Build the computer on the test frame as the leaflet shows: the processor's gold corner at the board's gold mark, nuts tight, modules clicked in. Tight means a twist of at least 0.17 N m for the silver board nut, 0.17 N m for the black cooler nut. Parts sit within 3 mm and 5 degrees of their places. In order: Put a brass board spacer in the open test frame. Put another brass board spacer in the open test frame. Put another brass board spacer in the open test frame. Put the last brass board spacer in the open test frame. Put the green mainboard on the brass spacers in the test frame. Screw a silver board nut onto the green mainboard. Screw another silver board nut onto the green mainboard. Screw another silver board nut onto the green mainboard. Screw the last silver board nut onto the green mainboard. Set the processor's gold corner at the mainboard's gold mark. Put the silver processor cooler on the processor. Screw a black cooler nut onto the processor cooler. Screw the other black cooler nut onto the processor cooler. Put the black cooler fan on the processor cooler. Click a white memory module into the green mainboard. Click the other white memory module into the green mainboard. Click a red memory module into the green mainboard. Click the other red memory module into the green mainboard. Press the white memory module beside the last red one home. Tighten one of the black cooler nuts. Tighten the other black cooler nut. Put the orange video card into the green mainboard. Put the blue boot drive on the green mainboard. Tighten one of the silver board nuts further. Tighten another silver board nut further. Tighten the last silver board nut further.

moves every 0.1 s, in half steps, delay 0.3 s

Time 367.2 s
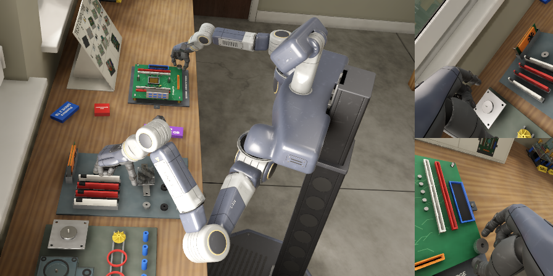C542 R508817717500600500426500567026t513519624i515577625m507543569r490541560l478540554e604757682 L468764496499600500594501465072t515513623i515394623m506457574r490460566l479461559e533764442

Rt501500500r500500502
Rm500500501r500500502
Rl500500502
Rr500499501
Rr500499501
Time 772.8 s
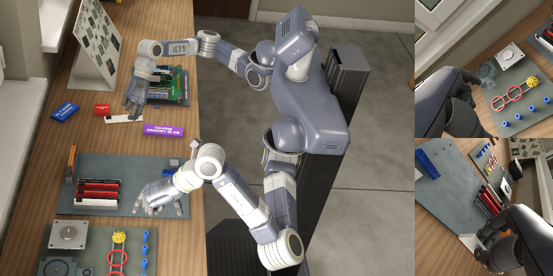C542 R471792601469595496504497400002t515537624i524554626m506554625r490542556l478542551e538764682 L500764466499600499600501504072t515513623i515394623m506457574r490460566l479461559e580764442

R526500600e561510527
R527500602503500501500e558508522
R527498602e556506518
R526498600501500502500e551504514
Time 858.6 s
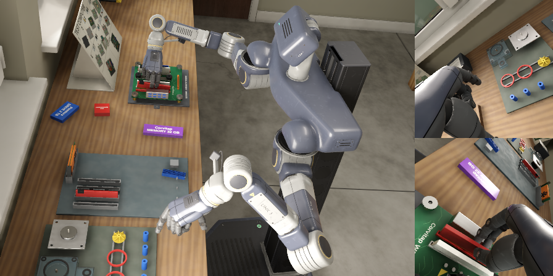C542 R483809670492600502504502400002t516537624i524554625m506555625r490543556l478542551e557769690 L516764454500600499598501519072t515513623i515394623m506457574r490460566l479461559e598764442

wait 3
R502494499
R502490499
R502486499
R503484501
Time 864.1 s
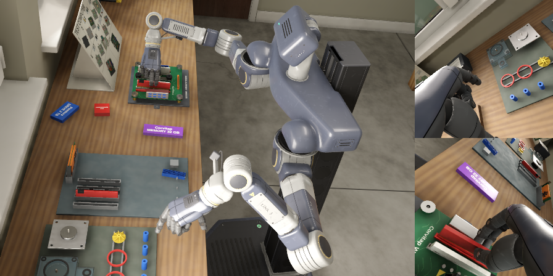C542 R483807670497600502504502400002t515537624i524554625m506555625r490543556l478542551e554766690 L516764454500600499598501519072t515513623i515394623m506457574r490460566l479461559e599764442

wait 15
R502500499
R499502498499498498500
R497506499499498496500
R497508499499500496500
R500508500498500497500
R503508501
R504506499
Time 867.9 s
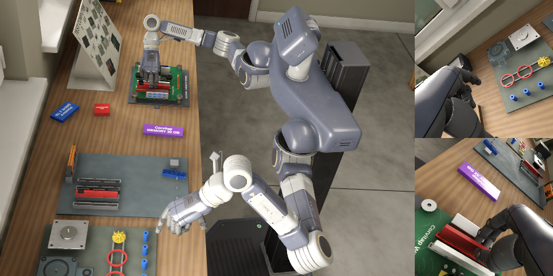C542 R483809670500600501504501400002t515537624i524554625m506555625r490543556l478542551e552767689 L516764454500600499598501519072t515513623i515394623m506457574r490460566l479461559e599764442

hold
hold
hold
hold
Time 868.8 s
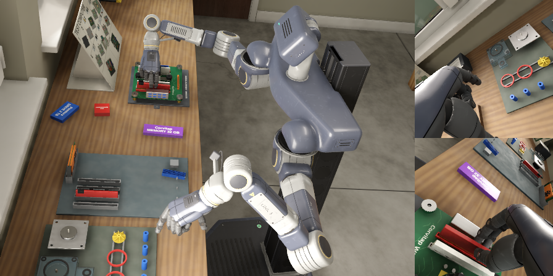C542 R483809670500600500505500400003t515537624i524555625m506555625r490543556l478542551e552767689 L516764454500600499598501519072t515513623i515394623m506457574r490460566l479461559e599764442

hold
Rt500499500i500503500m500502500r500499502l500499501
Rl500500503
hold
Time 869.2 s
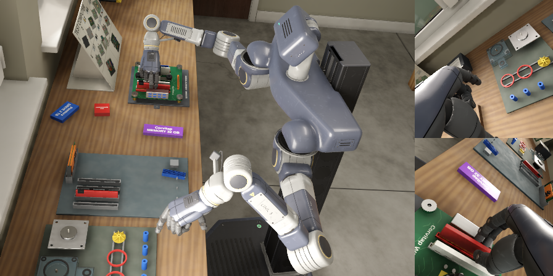C542 R483809670500600500505500400010t514533624i524558625m506559625r490543556l478542551e552767689 L516764454500600499598501519072t515513623i515394623m506457574r490460566l479461559e599764442

Ri500502500r500500502l500500501
Ri500502500l500499501
Rr500500502
Rr500500502l501500502
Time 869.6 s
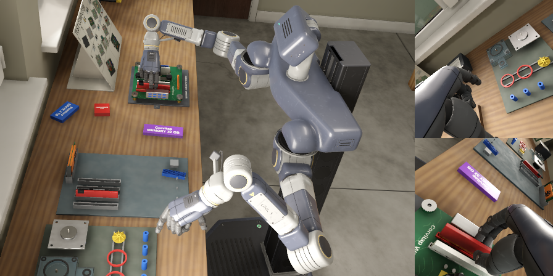C542 R483809670500600500505500400012t515533624i524560625m506560625r490542558l477542553e552767689 L516764454500600499598501519072t515513623i515394623m506457574r490460566l479461559e599764442

Rl501500502
Rr500500502
Rr500500502l500500501
Rr500500502l500500501
Rm500501501r500500502l500500501
hold
Rr500500502l500500501
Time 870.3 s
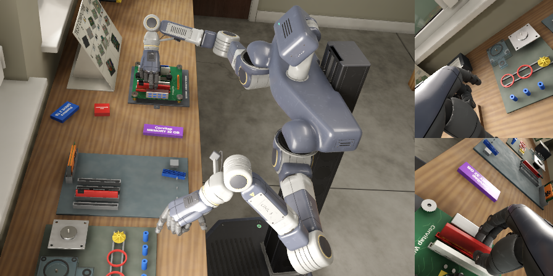C542 R483809670500600500505500400012t515533624i524561625m506560625r490542562l478541556e552767689 L516764454500600499598501519072t515513623i515394623m506457574r490460566l479461559e599764442

hold
Rr500499501
Rr500499501l501499501
hold
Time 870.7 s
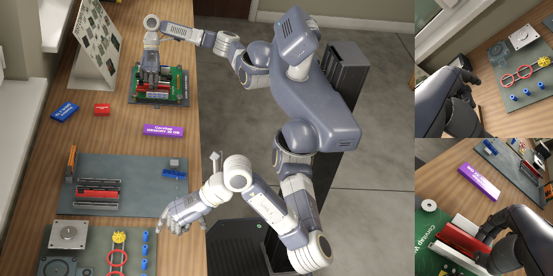C542 R483809670500600500505500400013t515533624i524561625m506561626r490541565l478541558e552767689 L516764454500600499598501519072t515513623i515394623m506457574r490460566l479461559e599764442

Rr500499501
hold
Rl500499501
hold
hold
Rl501500500
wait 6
R502490499
R504480499
R503476505
R501478509
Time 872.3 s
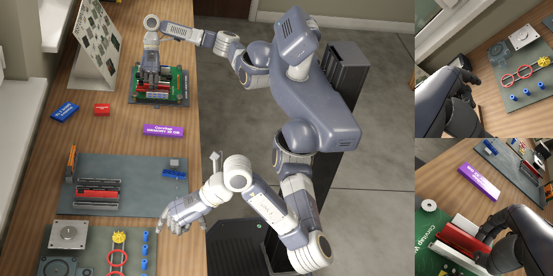C542 R483809670500600500505500400013t515533624i524561625m506561626r490540566l479539559e552767689 L516764454500600499598501519072t515513623i515394623m506457574r490460566l479461559e599764442

R500486507498500501500
Rl500500501
hold
hold
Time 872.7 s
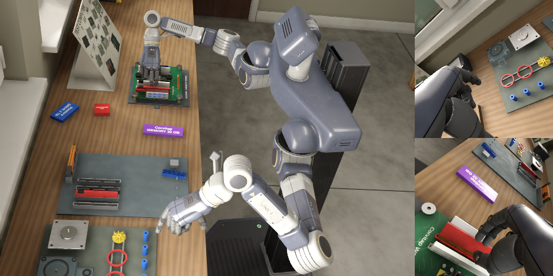C542 R483805671500600500505500400013t515533624i524561625m506561626r490540566l479539559e552765689 L516764454500600499598501519072t515513623i515394623m506457574r490460566l479461559e599764442

hold
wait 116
R506500494501500504500
R508502487499500510500
R506506484499500510500
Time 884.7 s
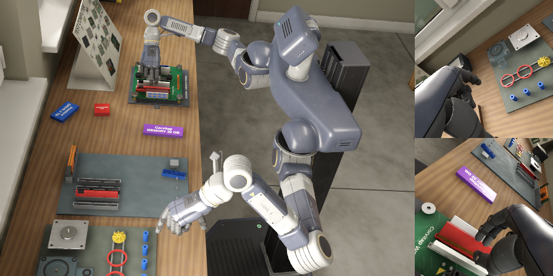C542 R483804671500600500505500400013t515533624i524561625m506561626r490540566l479539560e552765689 L516764454500600499598501519072t515513623i515394623m506457574r490460566l479461559e599764442

R504510481
R501512483
R502512489
R503512493
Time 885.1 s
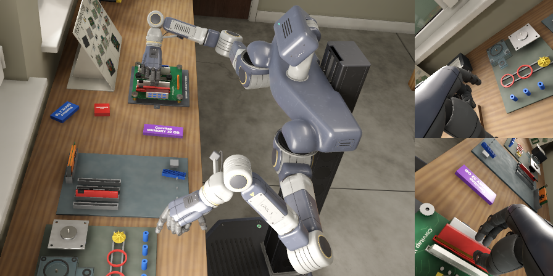C542 R484806668494600500505500400013t515533624i524561625m506561626r490540566l479539560e555768690 L516764454500600499598501519072t515513623i515394623m506457574r490460566l479461559e599764442

R502510499e500500500
R501506502e501494502
R502504503e500498500
R502500503
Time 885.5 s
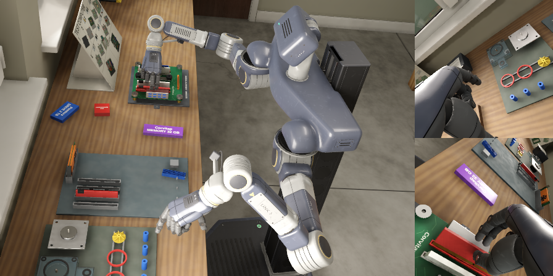C542 R484809666494600500505500400013t515533624i524561625m506561626r490540566l479539560e556770689 L516764454500600499598501519072t515513623i515394623m506457574r490460566l479461559e599764442

R502500503i500499500
R502500506
R503498508
R503498508503500501500
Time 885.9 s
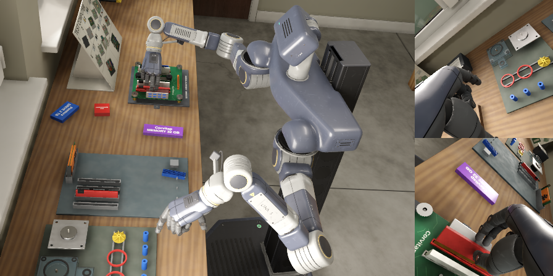C542 R484809666494600500505500400013t515533624i524561625m506561626r490540566l479539560e556769689 L516764454500600499598501519072t515513623i515394623m506457574r490460566l479461559e599764442

R500498507504502499500
R500498507506502498500
R502498506507500500500
R502498506506498501500
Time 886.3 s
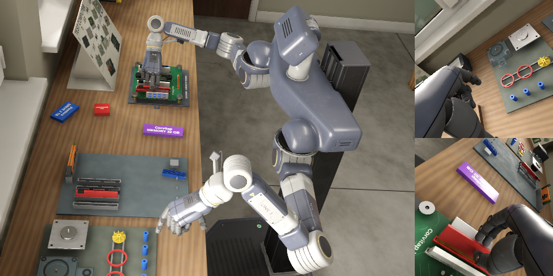C542 R484809668494600501505501400013t515533624i524560625m506561626r490540566l479539560e556769690 L516764454500600499598501519072t515513623i515394623m506457574r490460566l479461559e599764442

R503498505506500501500
hold
hold
R500498500
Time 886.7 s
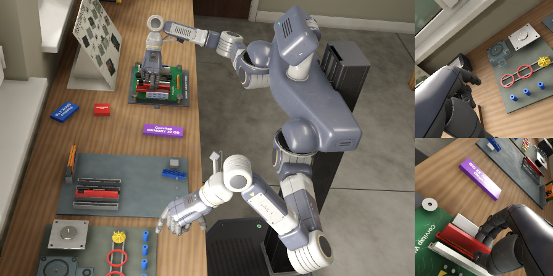C542 R483809669495600505504506400013t515533624i524560625m506561626r490540566l479539560e556768690 L516764454500600499598501519072t515513623i515394623m506457574r490460566l479461559e599764442

hold
hold
hold
hold
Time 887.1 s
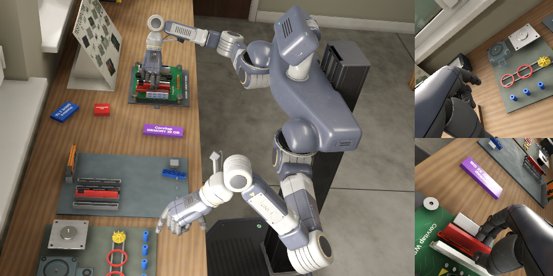C542 R483809670495600506504507400013t515533624i524560625m506561626r490540566l479539560e556768690 L516764454500600499598501519072t515513623i515394623m506457574r490460566l479461559e599763442

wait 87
Rt500505500i500496500m500494500
hold
Ri500495500m500494499
Ri500495500
Rt500499500i500495500m500499499
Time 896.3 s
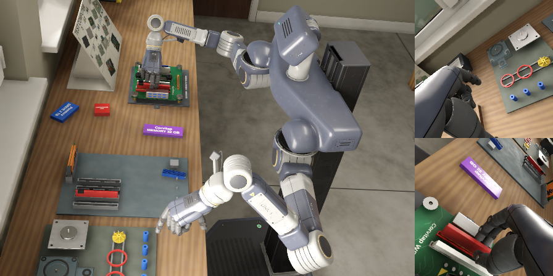C542 R483809670495600506504507400006t515536624i524558625m506557626r490540566l479539560e556768690 L516764454500600499598501519072t515513623i515394623m506457574r490460566l479461559e599764442

Rt501503499i500499499m500498499
Rt501511496i499497498m500495498r500500498l500500498
Rt502519493i498495497m499492496r500500497
Rt502520493i498492497m499491496l501500497
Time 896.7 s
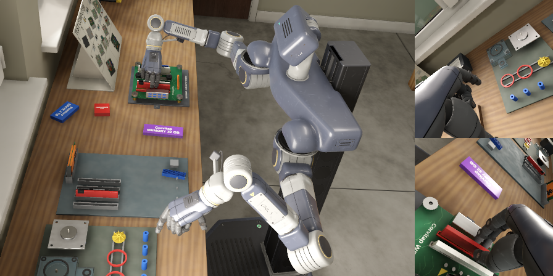C542 R483809670495600506504507400005t515535625i524554626m506555625r490540566l479539560e556768690 L516764454500600499598501519072t515513623i515394623m506457574r490460566l479461559e599764442

Rr500500497
Rt502517494r500500497l501501498
Rl501501498
Rr500500497l500500498
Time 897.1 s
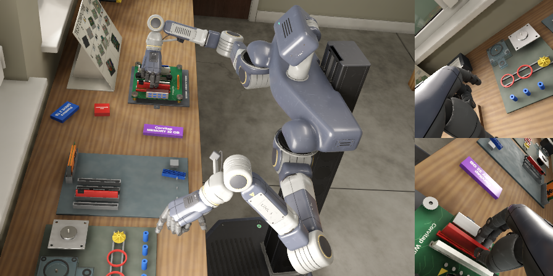C542 R483809670495600506504507400002t515538624i524555625m506555625r490540563l479539557e556768690 L516764454500600499598501519072t515513623i515394623m506457574r490460566l479461559e599764442

Rl500500498
Rr500501497l500500498
hold
R503500501501500502500r500501498l500501498
R504500499501500504500
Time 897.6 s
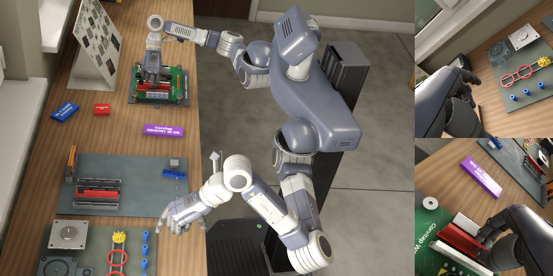C542 R483809670495600506504507400002t515538624i524555625m506555625r490540559l479540554e556768690 L516764454500600499598501519072t515513623i515394623m506457574r490460566l479461559e599764442

R506500501501500504500
R506500501501500504500r500501499l500501499
R506500501499500506500
R506500501499500506500
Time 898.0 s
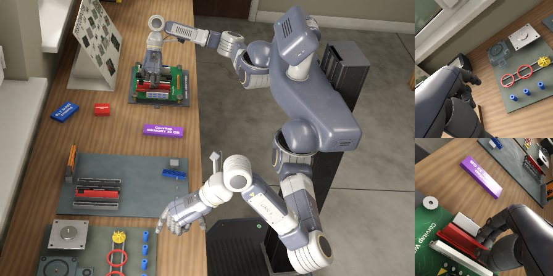C542 R484809670492599507504507400002t515538624i524555625m506555625r490541557l478541552e557768690 L516764454500600499598501519072t515513623i515394623m506457574r490460566l479461559e599763442

R506500501501500504500t502517494m500490495r499501499
hold
R502500499
hold
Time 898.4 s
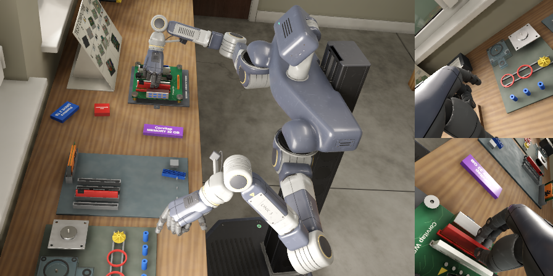C542 R484809670489599507504507400002t515538624i524555625m506555625r490542556l478542551e559769690 L516764454500600499598501519072t515513623i515394623m506457574r490460566l479461559e599764442

hold
hold
hold
hold
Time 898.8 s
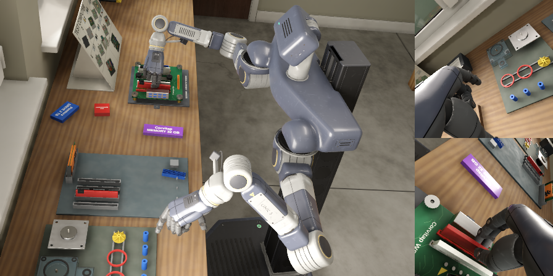C542 R484809670488599507504508400002t515538624i524555625m508555625r489542556l478542551e559769690 L516764454500600499598501519072t515513623i515394623m506457574r490460566l479461559e599764442

hold
hold
hold
hold
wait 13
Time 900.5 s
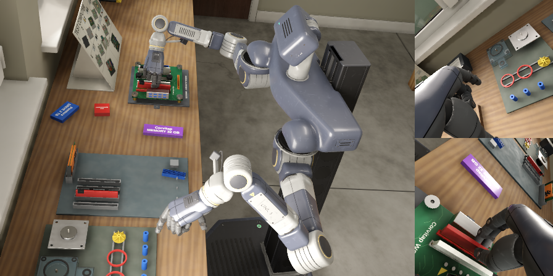C542 R484809670488599507504508400002t515538624i524555625m508555625r489542556l478542551e559769690 L516764454500600499598501519072t515513623i515394623m506457574r490460566l479461559e599764442

hold
Ri499493497m498489494r500501500
hold
hold
hold
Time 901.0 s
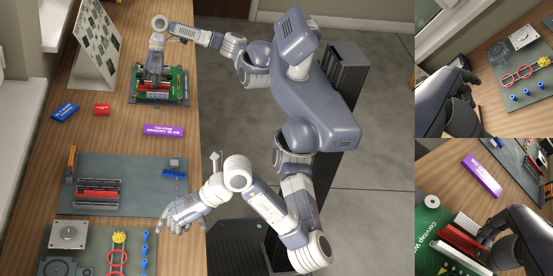C542 R484809670488599507504508400002t515538624i524555625m508555625r489542556l478542551e559769690 L516764454500600499598501519072t515513623i515394623m506457574r490460566l479461559e599764442

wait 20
Rt503517493i498494498
hold
hold
hold
hold
hold
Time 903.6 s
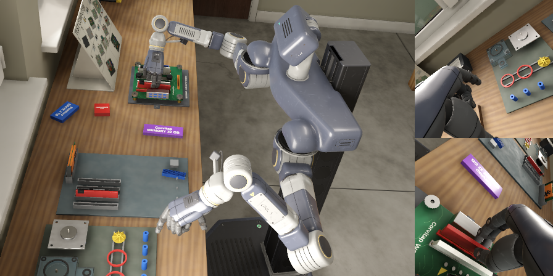C542 R484809670488599507504508400002t515538624i524555625m507555625r490543556l478542551e559769690 L516764454500600499598501519072t515513623i515394623m506457574r490460566l479461559e599764442

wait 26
Rt502516494m498488493
hold
R503500501498500501500
R503500501497500502500
R502498503494500502500t502517494m499489494
R502498503492500503500
R502500503493500504500
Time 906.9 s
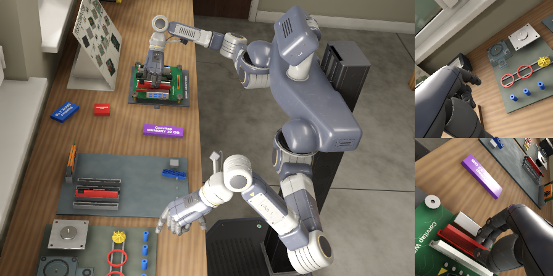C542 R484809670488599506504506400002t515537624i524554625m506554625r490543556l478542551e560770690 L516764454500600499598501519072t515513623i515394623m506457574r490460566l479461559e599763442

R504500502495500503500
Rm501490495
hold
hold
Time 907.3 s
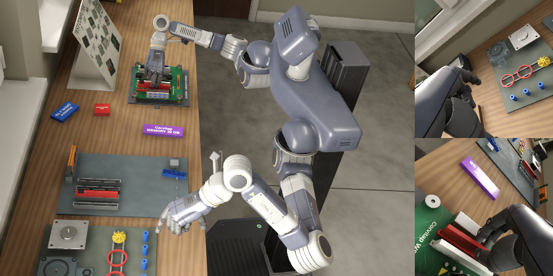C542 R484809670486599501504502400002t514537624i524554625m504554625r490543556l478542551e561771690 L516764454500600499598501519072t515513623i515394623m506457574r490460566l479461559e599763442

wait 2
Rt501509497i499497499m500494497
Rt499500500i500499500m500499500
Rt500498500i500502500m500502500
Rt500497500i500503500m500503500
hold
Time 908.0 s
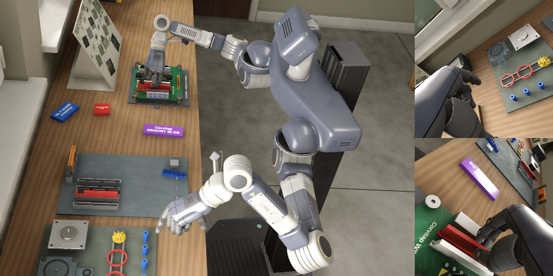C542 R484809670486599501504501400002t515537624i523555625m506555625r490543556l478542551e561771690 L516764454500600499598501519072t515513623i515394623m506457574r490460566l479461559e599763442

Ri500502500m500502500
Ri500502500m500502500r500499502l500499501
hold
hold
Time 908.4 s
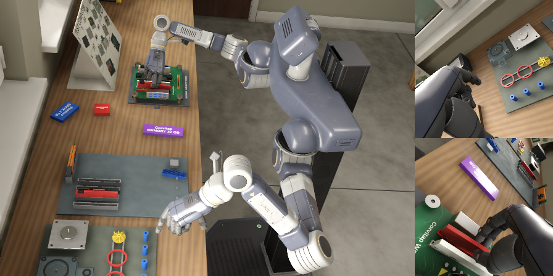C542 R484809670486599501504501400008t514534624i524558625m506557625r490543556l478542551e561771690 L516764454500600499598501519072t515513623i515394623m506457574r490460566l479461559e599764442

Rr500500502l501500501
Rl501500501
Rl501500502
hold
Rr500499500
hold
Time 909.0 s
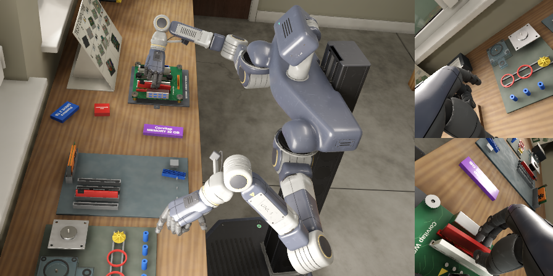C542 R484809670486599501504501400010t515534624i524559625m506559625r490542559l478541554e561771690 L516764454500600499598501519072t515513623i515394623m506457574r490460566l479461559e599763442

hold
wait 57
R502486499501500497500
R499476498500500493500
R492478503499500484500r500500502l500500502
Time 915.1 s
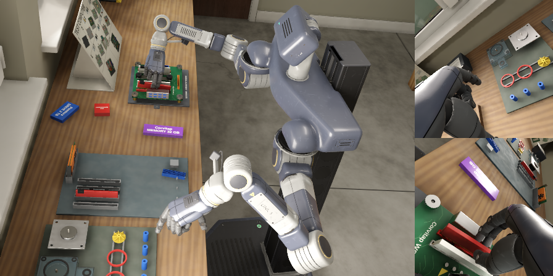C542 R484809670486599501504501400010t514534624i524559625m506559625r490541559l478541554e561771690 L516764454500600499598501519072t515513623i515394623m506457574r490460566l479461559e599764442

R489484505499500477500r500498503e449464496
R492492503501500483500m500501500r500498503
Rr500499503l500500502
R503498501
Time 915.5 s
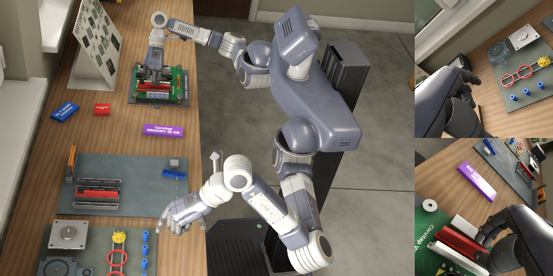C542 R484805671495600500504500400010t515534624i524559625m506559625r490541560l478541555e554766690 L516764454500600499598501519072t515513623i515394623m506457574r490460566l479461559e599764442

Rr500500502
Rr500500502l500499501
hold
Rr500501501
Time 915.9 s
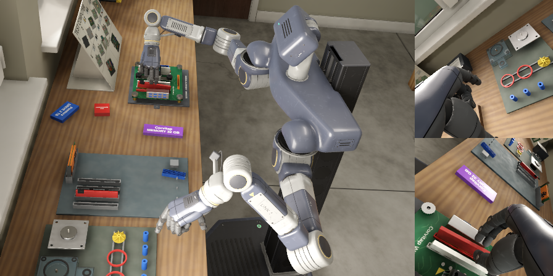C542 R483805671500600500504500400011t515534624i524559625m506560625r490540564l478541557e552765689 L516764454500600499598501519072t515513623i515394623m506457574r490460566l479461559e599764442

Rr500501501l501500501
Rl501500501
Ri500501500
Rl500499501
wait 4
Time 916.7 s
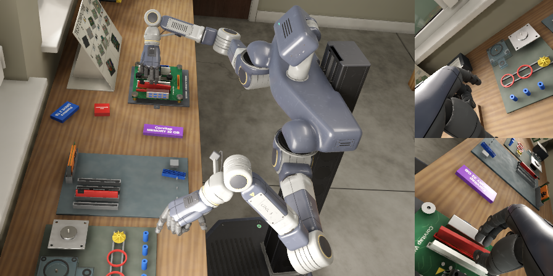C542 R483805671500600501504501400011t515534624i524560625m506560625r490540566l478539560e552765689 L516764454500600499598501519072t515513623i515394623m506457574r490460566l479461559e599764442

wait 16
Rt500501500i500499500m500499500
Rt500504500i500496500m500496500
hold
Rt500504500i500495500m500496500
Rt500504500i500495500m500495500
Rt500504500i500495500
Rt500504500i500496500m500495500
R502500499t500501500i500499500m500499500
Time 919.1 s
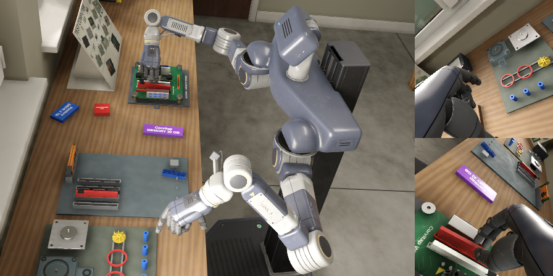C542 R483805671500600501504501400001t515539624i524555625m506555625r490540566l478539560e552765689 L516764454500600499598501519072t515513623i515394623m506457574r490460566l479461559e599764442

R502502496t501508497i499496498m500496498r500500498l501500499
R503504493t502516494i498492497m499493496r500500497l501500497
R504504495t502520492i497490496m499490495
R505504497t501510496i499494498m499495498r500500497l501501497
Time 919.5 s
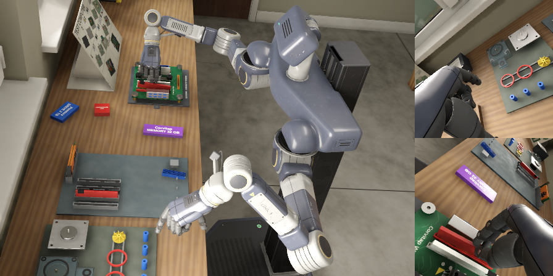C542 R483805670500600501504501400000t515541624i524551625m506552625r490540566l478539560e552765689 L516764454500600499598501519072t515513623i515394623m506457574r490460566l479461559e599764442

R503506498t500501500i500498500m500499500r500500497l501501497
R501506502499498498500
R501506504i499499499r500500497l500500498
R502506506500500500500t501504499i499498499m500499500r500501498
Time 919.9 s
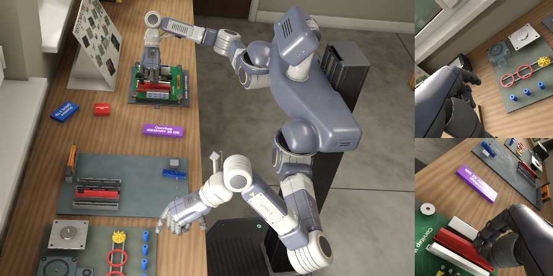C542 R483806670500600500504501400000t515543624i524550625m506550624r490540562l479540556e553766689 L516764454500600499598501519072t515513623i515394623m506457574r490460566l479461559e599764442

R503506508r500501499
R503508508
R502512503l500500501
R502516503t500505498i499497499r500500501
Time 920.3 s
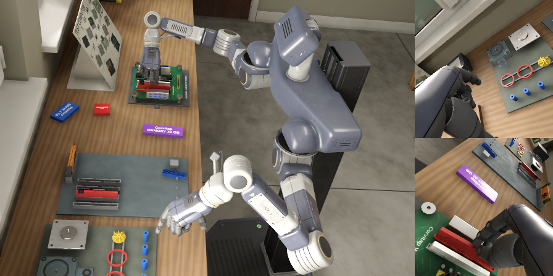C542 R483806670499600500505500400000t515542624i524551625m506550624r490541560l479540554e552766689 L516764454500600499598501519072t515513623i515394623m506457574r490460566l479461559e599764442

R502518503t501513495i498493497m500497499
R502520503t502521491i497490495m500493497r500501499l500501499
R503524501r500501498l500501498
R503526501r500501497
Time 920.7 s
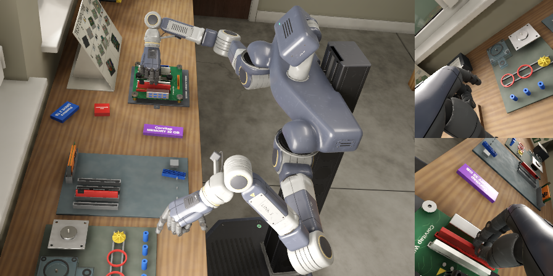C542 R483807671499600500505500400000t515542624i524550625m506548623r490541560l478540555e552767689 L516764454499600499598501519072t515513623i515394623m506457574r490460566l479461559e599764442

R504528502l500501498
R503532505r499501498l500501498
R504534507r499501498
R503530505
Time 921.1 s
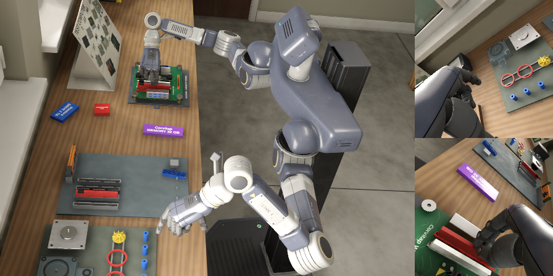C542 R483808670498600500505500400000t515543624i523550625m507547622r490542558l478541553e552767689 L516764453499600499598501519072t515513623i515394623m506457574r490460566l479461559e598764442

hold
hold
hold
hold
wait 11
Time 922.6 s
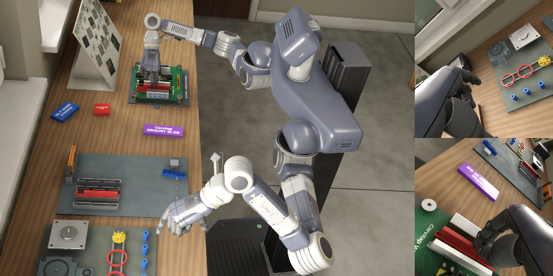C542 R483808670499600500505500400000t515544624i523549625m507548623r490543556l478542551e552768689 L516764453499600500598501519072t515513623i515394623m506457574r490460566l479461559e598764442

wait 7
R504516507
R504506507
R504502507
R504502507
hold
hold
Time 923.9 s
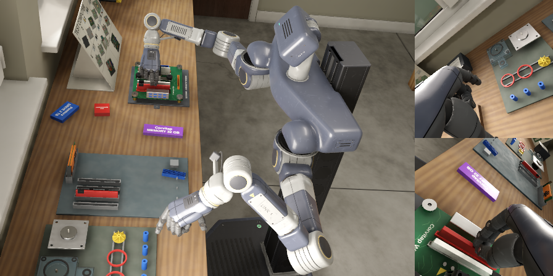C542 R483808671500600500505500400000t516544624i523550625m507548623r490543556l478542551e552767689 L516764454500600499598500519072t515513623i515394623m506457574r490460566l479461559e598764442

hold
hold
hold
hold
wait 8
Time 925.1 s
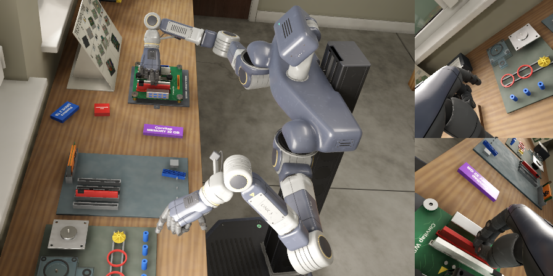C542 R483808671500600500504500400000t516544624i523550625m507548623r490543556l478542551e552767689 L516764454500600499598501519072t515513623i515394623m506457574r490460566l479461559e599763442

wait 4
R504498502
R504490502
R503482501i497490496e499486503
R502480499e499484503
R502486499
hold
hold
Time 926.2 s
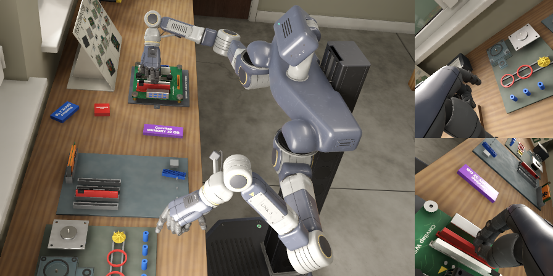C542 R483805671500600500504500400000t516544624i523551625m507548623r490543556l478542551e552765689 L516764454500600499598501519072t515513623i515394623m506457574r490460566l479461559e598764442

hold
Rt501515494i498491497m498495498r500501498l500500499
Rt500506497i500496498m498500500l500501498
Rt500501499i501499499m498502501r500501499l500500499
Rr500499502l501499502
